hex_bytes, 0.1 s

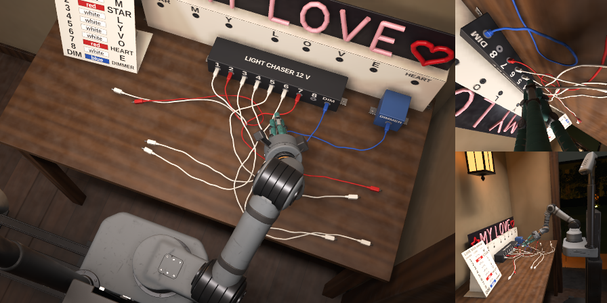R 134 1433 657, -2 53 85, 1 85 -53, 16. Base. Camera 1522, -1 93 36, 100 1 0

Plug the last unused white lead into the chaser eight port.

9097E884D81B8AE85AEF0800800800
